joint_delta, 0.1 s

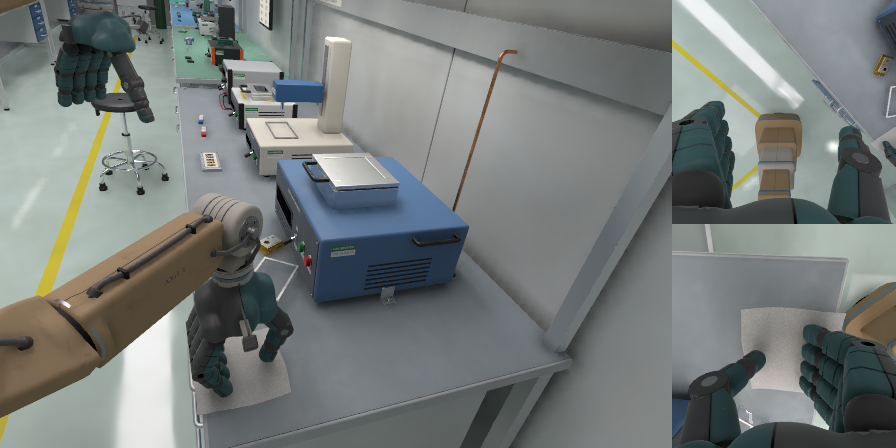R joints 3 55 89 52 -89 -137, 417 -576 829, 5 -5 -100, -73 68 -8, 52, tips 0 -41 180, 43 37 183, 14 37 183, -14 37 183, -43 37 183. L joints 84 -8 37 14 -113 121, 643 -63 1102, 0 0 -100, 0 -100 0, 156, tips 0 97 180, 43 -93 183, 14 -93 183, -14 -93 183, -43 -93 183. Torso joints 562. Camera 39 -860 1388, 80 31 -52, 43 -90 11

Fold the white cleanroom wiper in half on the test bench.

R481497530496498543501t500500500i500500500m500500500r500502501l500501501 L500500500500500500500
